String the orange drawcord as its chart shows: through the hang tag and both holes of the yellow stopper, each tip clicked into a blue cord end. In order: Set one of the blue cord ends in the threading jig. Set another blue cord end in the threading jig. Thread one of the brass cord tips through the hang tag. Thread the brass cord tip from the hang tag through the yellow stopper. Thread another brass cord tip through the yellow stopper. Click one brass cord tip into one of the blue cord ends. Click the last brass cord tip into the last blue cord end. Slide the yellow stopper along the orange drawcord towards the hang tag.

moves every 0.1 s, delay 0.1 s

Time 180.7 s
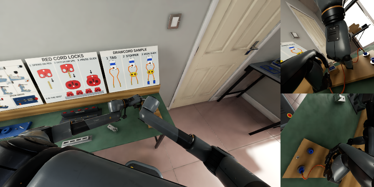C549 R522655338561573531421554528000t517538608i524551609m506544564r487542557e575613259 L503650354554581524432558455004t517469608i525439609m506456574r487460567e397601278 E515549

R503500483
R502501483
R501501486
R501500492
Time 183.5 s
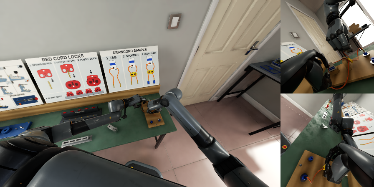C549 R522648335508599510401507509000t517538608i524551609m506544564r487542557e582613254 L503650354554581524432558455004t517469608i525439609m506456574r487460567e397601278 E515549

R503498509492497515500
R502498507494498511500
R501499504497499507500
hold
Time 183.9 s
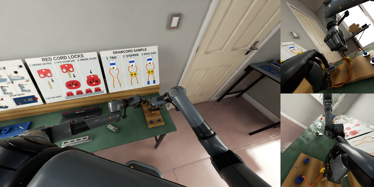C549 R523648338486599499401487505000t517538608i524551609m506544564r487542557e581612258 L503651354554581524432558455004t517469608i525439609m506456574r487460567e397601278 E515549

hold
R500500500500500500500
hold
hold
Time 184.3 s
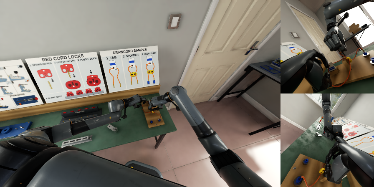C549 R523648339484599498401484505000t517538608i524551609m506544564r487542557e580612258 L503650354554581524432558455004t517469608i525439609m506456574r487460567e397601278 E515549

hold
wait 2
R501499496502499500500
R501498491506499500500
R502497483512498501500
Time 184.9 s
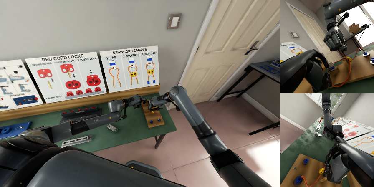C549 R523647338484599501401484504000t517538608i524551609m506544564r487542557e581613255 L503651354554581524432558455004t517469608i525439609m506456574r487460567e397601278 E515549

R502496476516497502500 L500499499499499500500
R503497473518497502500 L502498496497497503500
R503499472518496502500 L505496493494496506500
R503503473518496502500e504508453 L508494492491495509500
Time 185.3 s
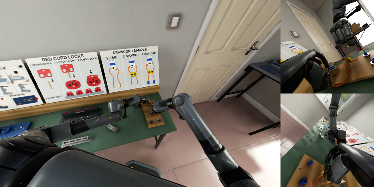C549 R524646329481595523402482496000t517538608i524551609m506544564r487542557e586617238 L504650353551583523432555451004t517469608i525439609m506456574r487460567e396600279 E515549

R502505476517497502500 L509494491489493512500
R501504481513498502500 L509494489488493513500
R501502488508498501500 L509493488488494513500
R501501494504499500500 L510492487487495513500
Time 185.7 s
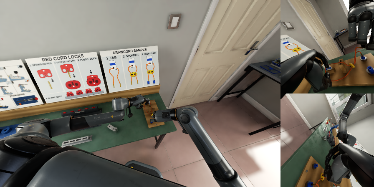C549 R524647321477588542403481488000t517538608i524551609m506544564r487542557e586619224 L506648349536592514429537439004t517469608i525439609m506456574r487460567e396595286 E515549

L511492486486497513500
L513492484485500511500
L514491482484503508500
L513490482484507503500e510479524
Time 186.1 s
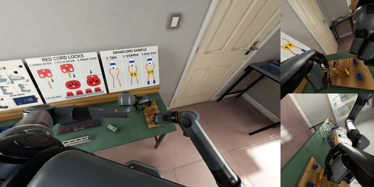C549 R524647319477586545403481486000t517538608i524551609m506544564r487542557e586619221 L511646342518598495428510432004t517469608i525439609m506456574r487460567e400587298 E515549

L513490482484509497500e506479519
L511491485485509493500
L510493486486508490500
L510494487487508488500
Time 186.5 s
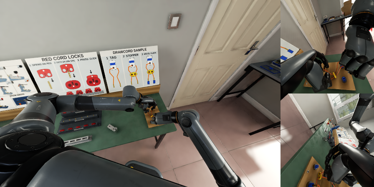C549 R524647319477587545403481486000t517538608i524551609m506544564r487542557e586619222 L516641333519593468419496441004t517469608i525439609m506456574r487460567e403578306 E515549

L509494488488508488500
L508494491491506489500
L506496494493504491500
L503499496495502495500
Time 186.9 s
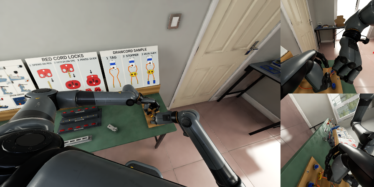C549 R524647319477587545403481486000t517538608i524551609m506544564r487542557e586618222 L521638327529583452413502450004t517469608i525439609m506456574r487460567e404577307 E515549

hold
L500500500
hold
hold
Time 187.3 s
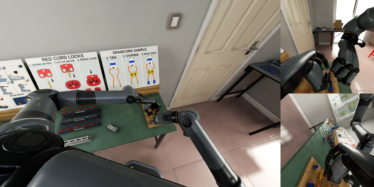C549 R524647319477587545403481486000t517538608i524551609m506544564r487542557e587619222 L521638326531580449413503451004t517469608i525439609m506456574r487460567e404578308 E515549

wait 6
L501503498501501499500
L503506496501502499500
L504508494501503499500
L505510493501503498500
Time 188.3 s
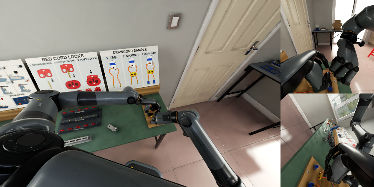C549 R524647319477587545403481486000t517538608i524551609m506544564r487542557e587619222 L522640325531580449412504454004t517469608i525439609m506456574r487460567e405579307 E515549

L504510494501502499500
L503507495
L502504497
L501503498
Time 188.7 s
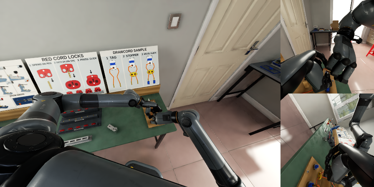C549 R524647319477587545403481486000t517538608i524551609m506544564r487542557e586619222 L524643323531581449411506455004t517469608i525439609m506456574r487460567e406581307 E515549

hold
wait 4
Lt500495500i499505500
hold
Li499505500
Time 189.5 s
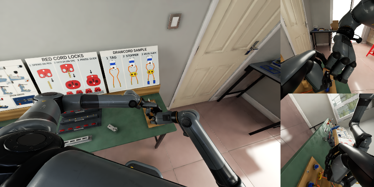C549 R524647319477587545403481486000t517538608i524551609m506544564r487542557e586619222 L524644323531581449411506455003t517468608i525440609m506456574r487460567e406582307 E515549

Lt500497500i499505500
Lt500497500i499505500
Lt500497500i499505499
Lt500496500i499505499
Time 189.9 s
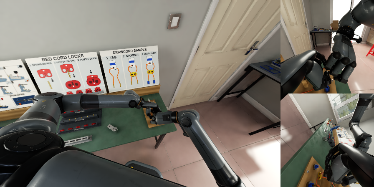C549 R524647319477587545403481486000t517538608i524551609m506544564r487542557e586619222 L524644323531581449411506455000t517462608i524448609m506456574r487460567e406582307 E515549

Lt500496500i499505499
Lt501498498i500503498
Rt502505498i500493495m500501499r500501499 Lt501494496i499505496m500500498r500499498
L500501499t501492496i499507495m500500497r500500497
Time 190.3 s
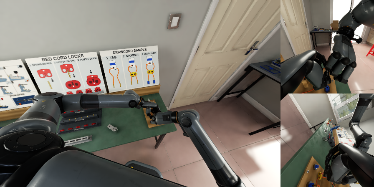C549 R524647319477587545403481486000t517538608i524551609m506544564r487542557e587619222 L524644323531581449411506455000t517462609i524449610m506456574r487460567e406582307 E515549

Lm500500497r500500497
Lm500500497r500500497
Lt502494497m500500497r500500497
Lt502496498i500504498m500500497r500500497
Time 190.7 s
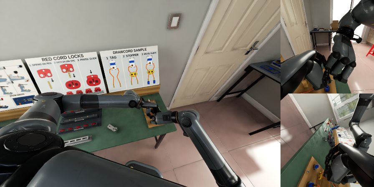C549 R524647319477587545403481486000t517538608i524551609m506545563r486543556e587619222 L524644322531581449411506455000t516461608i524450609m506456570r487460563e406582307 E515549

Lt501496498i500503498m500500497r500500497
Lr500499498
hold
Lr500499500
hold
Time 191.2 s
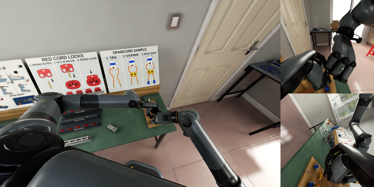C549 R524647319477587545403481486000t517538608i524551609m506545563r486543556e586619222 L524644322531581449411506455000t517461608i524450609m506456567r487459560e406582307 E515549

Lr500500501
hold
hold
Lm500500501
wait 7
Rt501502499i500497497
Rt500499500i500499500
R500500500i500501500
Rt500498500i500502500
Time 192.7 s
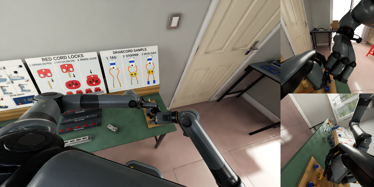C549 R524647319477587545403481486000t517538608i524551609m506545563r486543556e586619222 L524644322531581449411506455000t516461608i524450609m506456568r487459560e406582307 E515549

Rt500498500i500504500m500500501r500500501
Rt500492500i501510500m500499505r500499505
Rm500500506
Rt500496500m500500506r500499505
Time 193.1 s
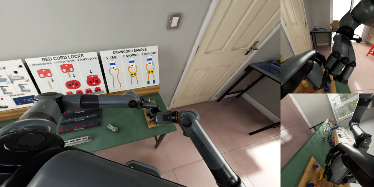C549 R524647319477587545403481486002t517533608i525558609m506544566r487542559e586619222 L524644322531581449411506455000t516461608i524450609m506456568r487459560e406582307 E515549

Rm500500506r500499505
Rt500501500m500499505r500499505
Rm500499504r500499504
hold
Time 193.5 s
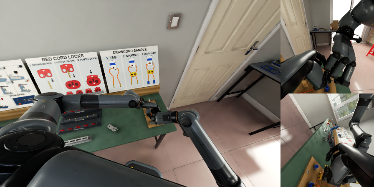C549 R524647319477587545403481486006t517531608i525562609m506544573r487541565e586619222 L524644322531581449411506455000t516461608i524450609m506456568r487459560e406582307 E515549

hold
hold
R500499499
R500497498
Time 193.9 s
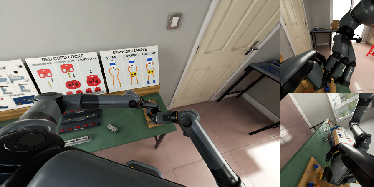C549 R524647319477587545403481486005t517531608i525562609m506543575r487540567e587619222 L524644322531581449411506455000t517461608i524450609m506456568r487459560e406582307 E515549

R501494496
R502491494
R506489493500501500500 L499501500502501500500
R512489494501504499500 L498502501506502502500
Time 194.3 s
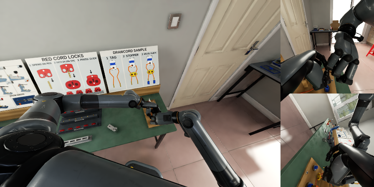C549 R525644317477586545403481486005t517531608i525562609m506543575r487540567e588618219 L524644322531581450411506455000t517461608i524450609m506456568r487459560e406582307 E515549

R522493497502508496500 L495503501511503504500
R533498502502512494500 L493504502515504505500
R536505509503515493500e499498485 L493506502517504506500
R533512519504516492500e493503492 L494507501518505507500
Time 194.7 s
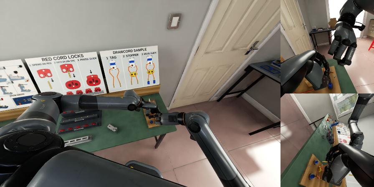C549 R536642317489586549401488500005t517531608i525562609m506543575r487540567e589616213 L521646324523590463408508461000t517461608i524450609m506456568r487459560e405581306 E515549

R526518527503516492500e488506502 L495506500518505507500
R520522532503516493500e485509509 L497505499517505506500
R514521528503514494500 L499506498517505506500
R509515520503510495500 L501506498518505506500
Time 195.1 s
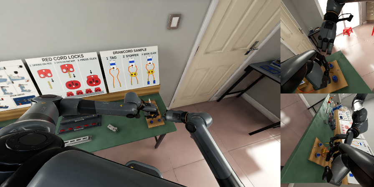C549 R548650328510584553402498522005t517531608i525562609m506543575r487540567e584619215 L519649325512598487405508470000t517461608i524450609m506456568r487459560e405585304 E515549

R505507511502505497500 L501505498516504506500
R501503504 L501504497513503505500
L501503498509502503500
hold
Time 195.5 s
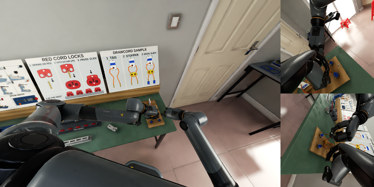C549 R550653332517583554404501528005t517531608i525562609m506543575r487540567e582620217 L519651325505600508403506477000t517461608i524450609m506456568r487459560e406589302 E515549

hold
hold
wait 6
L499500500
L499501500
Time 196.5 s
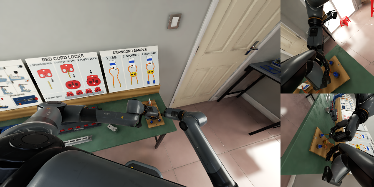C549 R550653332517583554404501528005t517531608i525562609m506543575r487540567e582620217 L519651325504599510403506477000t517461608i524450609m506456568r487459560e406590302 E515549

L499502500
L499503500
hold
L500502500
